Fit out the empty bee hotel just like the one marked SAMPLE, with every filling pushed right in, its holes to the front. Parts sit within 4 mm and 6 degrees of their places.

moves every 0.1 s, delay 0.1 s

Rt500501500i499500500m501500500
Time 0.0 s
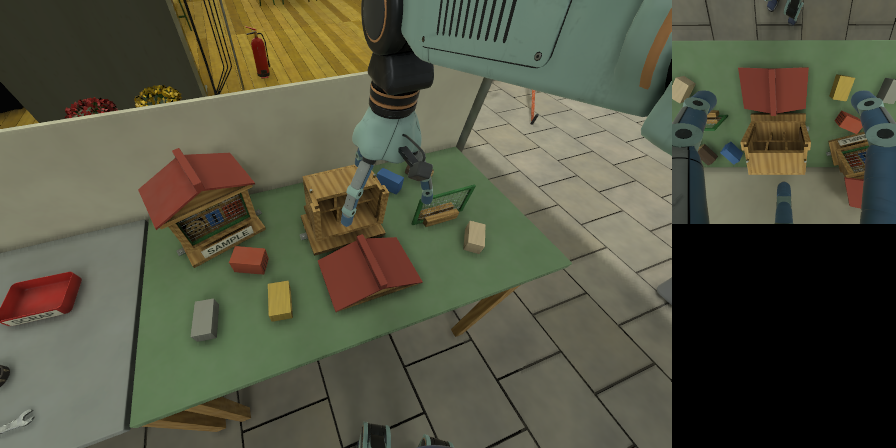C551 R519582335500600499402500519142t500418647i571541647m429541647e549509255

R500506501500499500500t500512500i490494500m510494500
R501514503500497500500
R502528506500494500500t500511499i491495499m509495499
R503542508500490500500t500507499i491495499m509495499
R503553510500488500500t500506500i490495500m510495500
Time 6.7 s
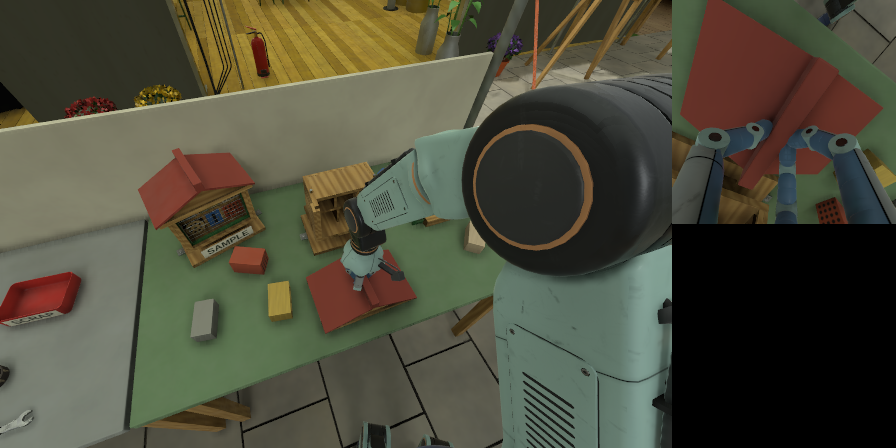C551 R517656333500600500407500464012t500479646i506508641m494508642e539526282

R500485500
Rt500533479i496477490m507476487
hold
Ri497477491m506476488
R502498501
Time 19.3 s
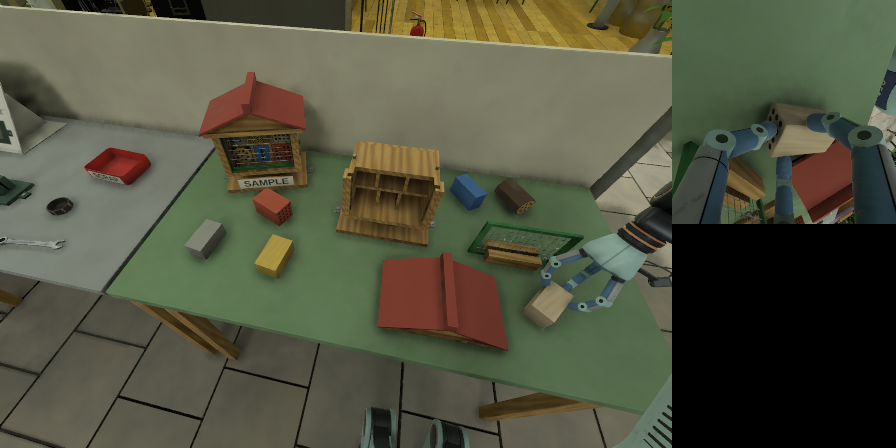C551 R624639316461589478423455455042t500483647i530517647m469518647e596539277

Rt500515492i480490491m521489490
Rt500523486i468484482m533482481
Rt500524485i464483479m537480478
Rt500519488
Rt500514491i464488480m537484479
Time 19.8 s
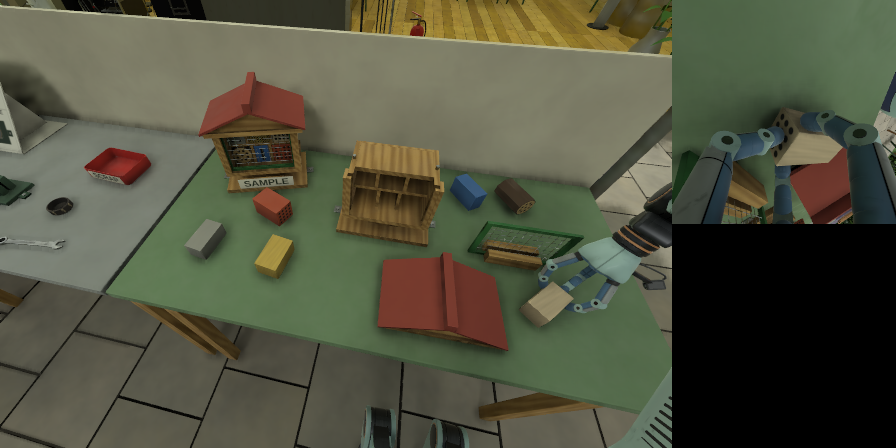C551 R624641316461589478423455455030t500493642i528511645m471514646e597540277

Rt500507496i469492486m531490486
Rt500505498i472494488m529492488
Ri471495488m530493488
Rt500505497m530493487
Rt500505497i471495487
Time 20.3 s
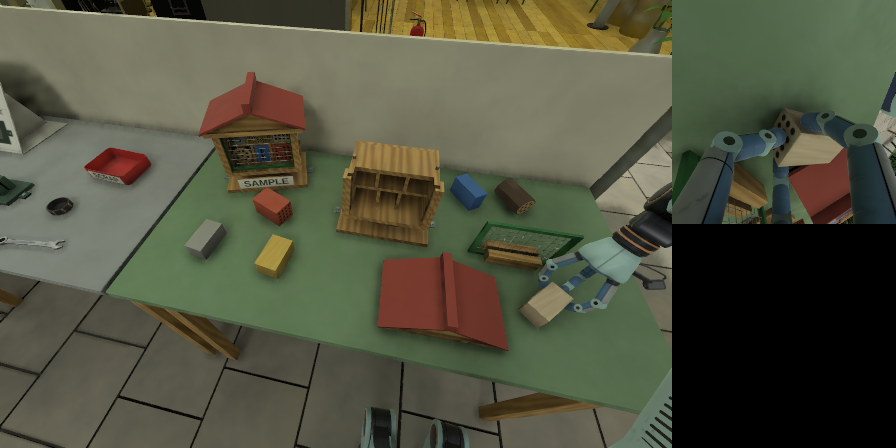C551 R624641316461589478423455455030t500494642i528512646m470512646e597540277

Ri470494487m531493487
Rt500504498m532493486
Rt500503498i470494486m532494486
R500498500t500503499i469494486
R500489500m533494486
R500479500t500502499m533494485
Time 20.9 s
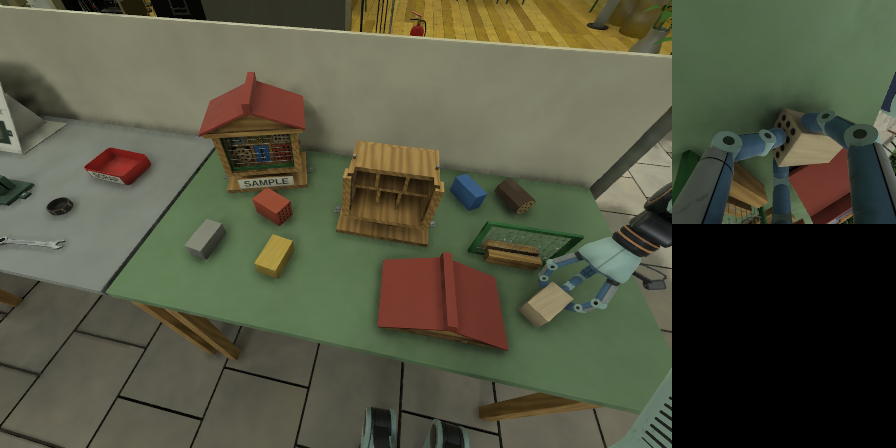C551 R624641316461589478423455455030t500493642i528512646m471513646e597539277

R500476500i468495485
R500480500m534494485
R500489500t500504498i465493482m537492482
Rt500506497i462491479m540490479
Rt500508496i459489476m543489475
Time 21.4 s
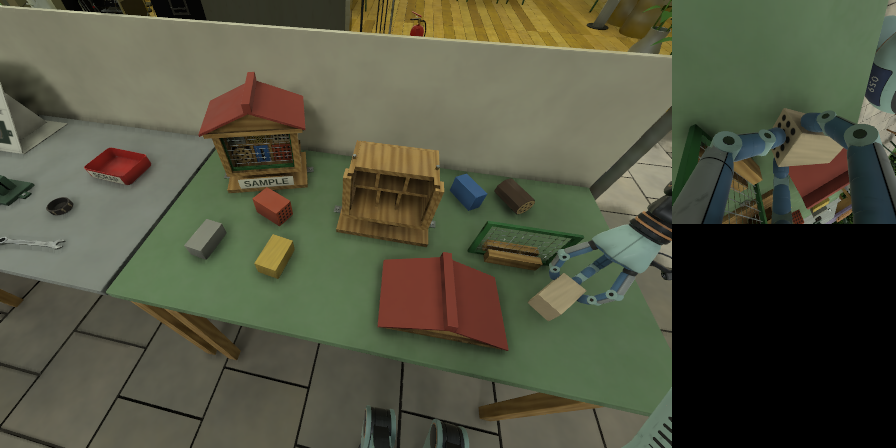C551 R624631316461589478423455455030t500493642i528512646m471513646e594535275

Rt500507496i460491477m541490477
R498499500500501500500t500506497i462492479m540492479
R492496500500506500500
R483493501500513500500t500505498i461492479
R473489502500520501500t500504498i461493479
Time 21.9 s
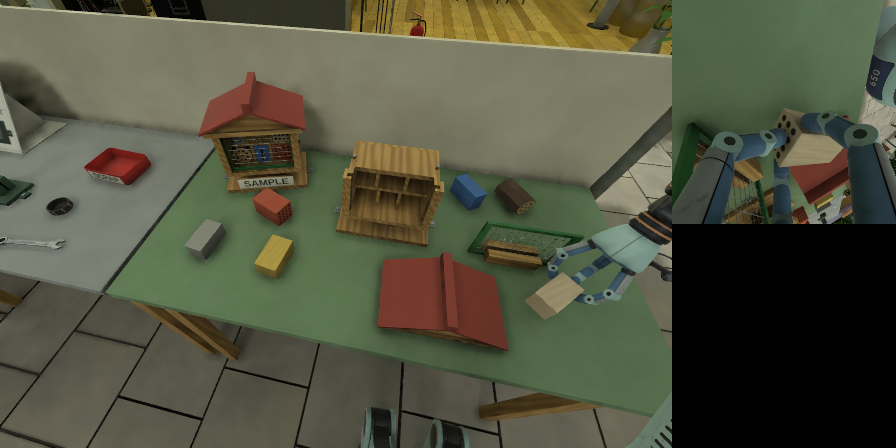C551 R621630316460589480420455460030t500494642i528512646m471513646e593534274

R465485503500526501500
R462483503500529500500t500503498m540492478
R461483503500529500500
R461483503500529501500t500503499i460494478m541492478
R461483503500529501500t500502499
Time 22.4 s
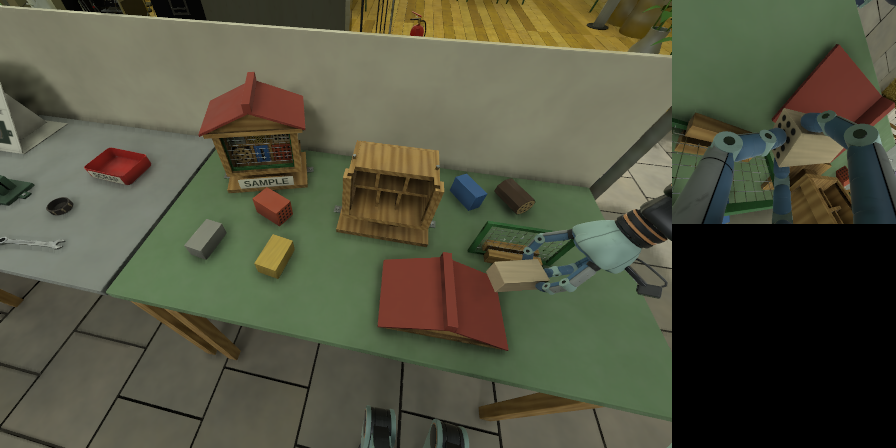C551 R602622318455589502411455504030t500494642i528512646m471513646e581521265

R460483503501529501500m541493478
R460483503501529500500t500501500
R461484502500528500500
R461484503500528501500
R460483503500529501500
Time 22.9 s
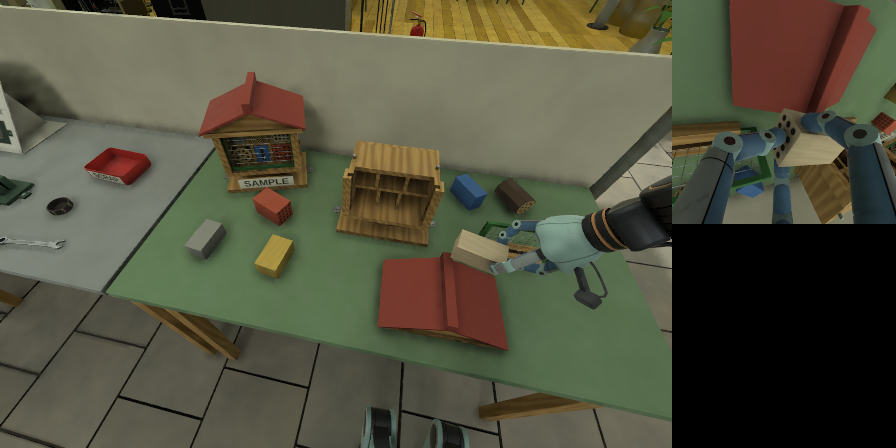C551 R580614321464590525426456550030t500493643i528512646m471513646e564509248

R461483503500528501500
R462484503500527501500
R466486503500524501500
R470487503501522501500
R473489502501519501500
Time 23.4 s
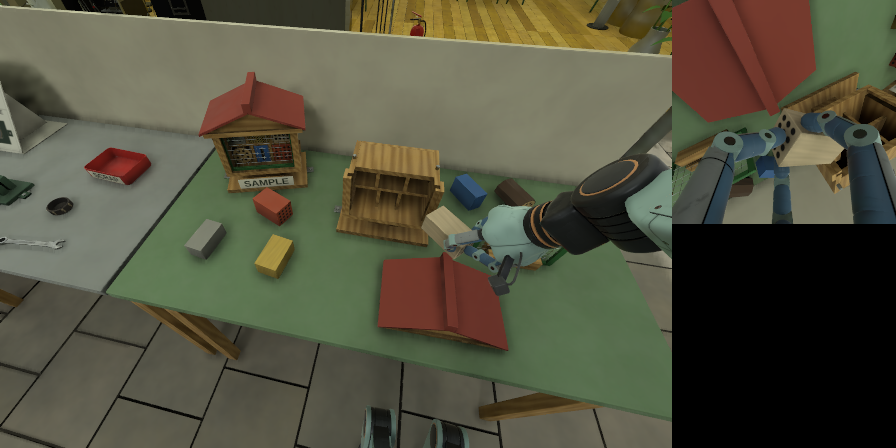C551 R561605323480590540459456580030t500493643i528512646m471513646e553504228

R476490502500517501500
R478491503500516501500t500501500
R479491503500515502500
R479491502500514502500
R479492502500514501500
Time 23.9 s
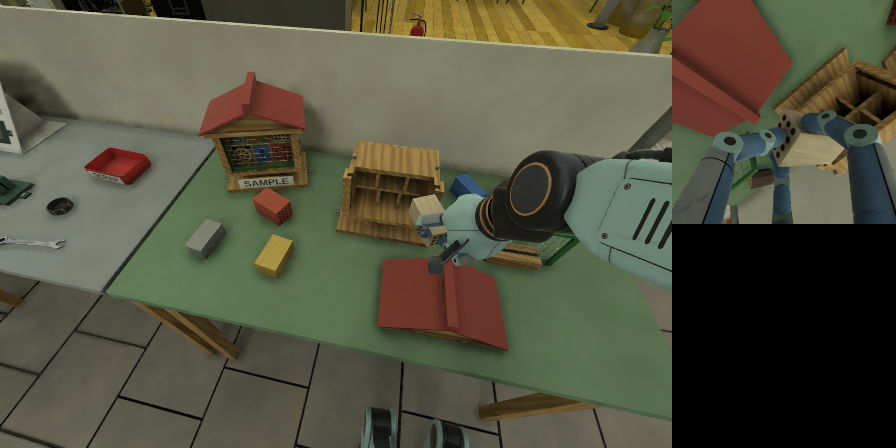C551 R549601324493590544486456588030t500493643i528512646m471513646e556504220

R479492502500515501500
R477492503500517501500
R476493505500518501500
R480501512501517501500t500501500
R487510520501515501500
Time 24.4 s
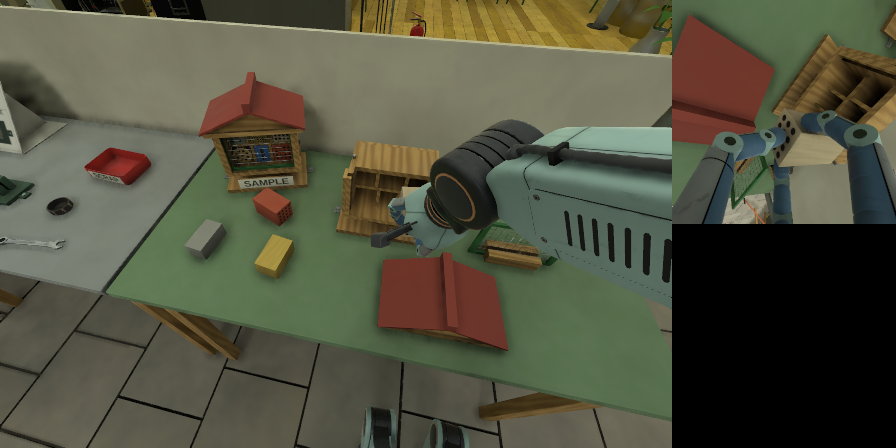C551 R537597326506590544513455589030t500493643i528512646m471513646e560504223

R499520525500509500500
R508524526500503500500
R511517521
R510509515
R506503507
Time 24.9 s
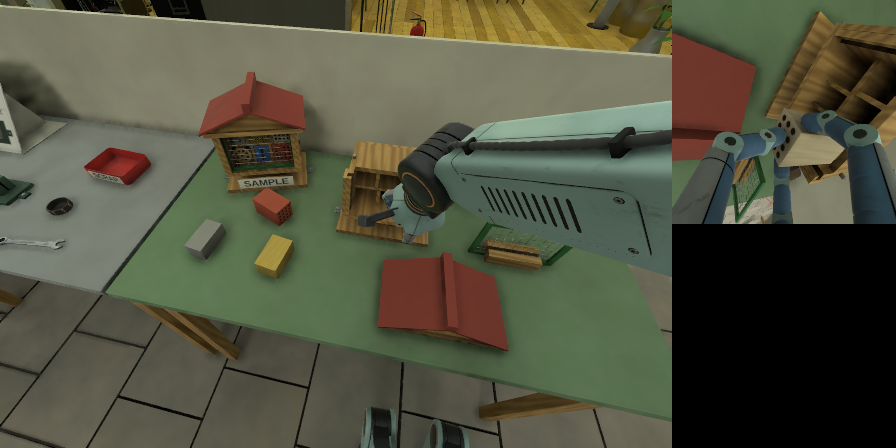C551 R538606338511590543523456587030t500493644i528512646m471513646e555506239

hold
hold
Rt500500499
R501500501
R505501502500501500500
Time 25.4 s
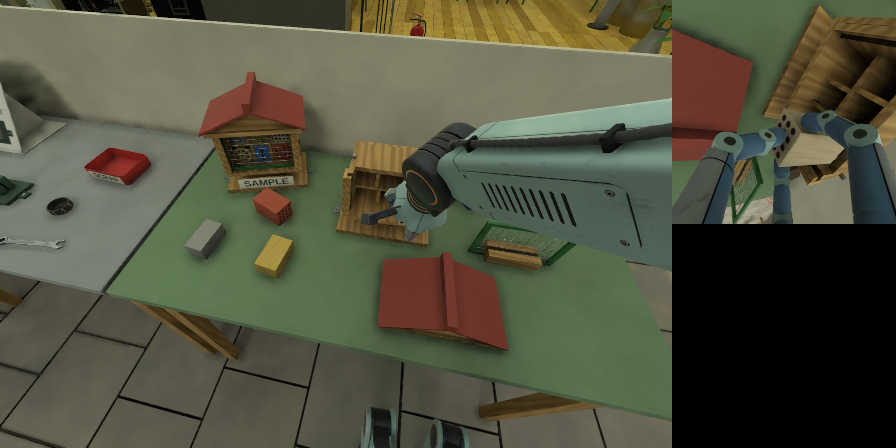C551 R539606340511589543523455587030t500493643i528512646m471513646e555507241

R508502503499501500500t500501500
R509502503498501501500
R509502503m541492477
R506501504
R502500505
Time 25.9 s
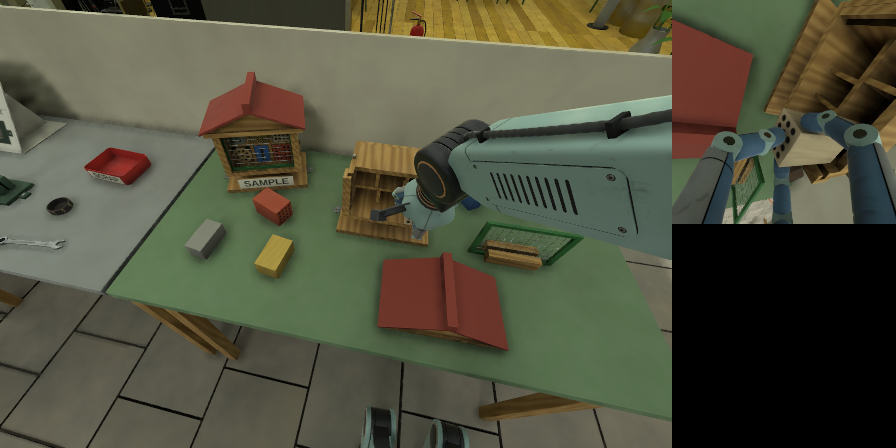C551 R543608341510590541524457587030t500493643i528512646m471513646e555507242

R502499507
R502499509
R503500512
R503500514
R502500509
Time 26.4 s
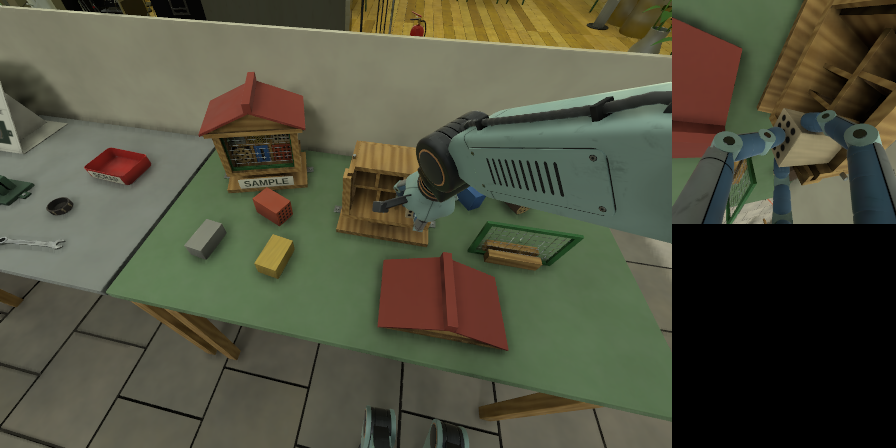C551 R545608346510591541524458587030t500493643i528512646m471513646e554508246

R501500503
hold
hold
Rt500489499i504505500m497504500
Rt500491498i510506500m489506500
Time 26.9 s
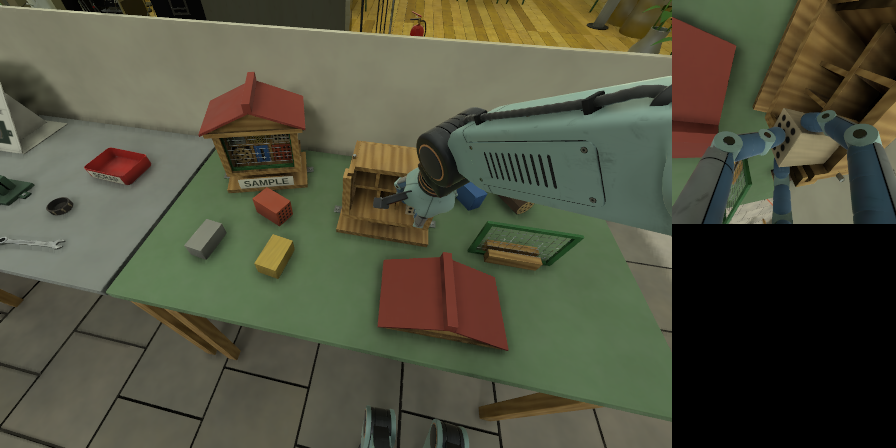C551 R545608348510590541524457587031t500492643i528512646m471513646e554509248

Rt500491498i510506500m489506500
Rt500486500i511506499m488506499
Rt500481503i505504500m497503500
R500500500499500500500t500479505i500502501m502501501
Ri496501501m505500501
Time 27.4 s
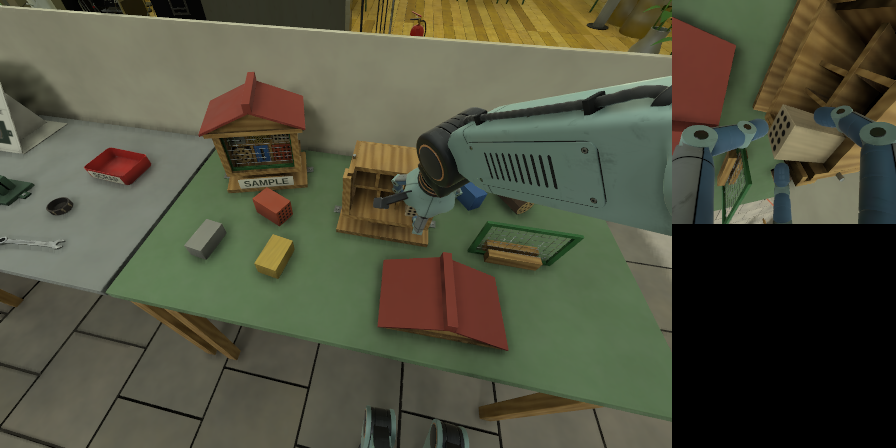C551 R545608348510590541524457587065t500470644i540520645m459521646e554509247

hold
hold
R498500491t500499500
R496500481501500500500t500499500
R498501474503502499500
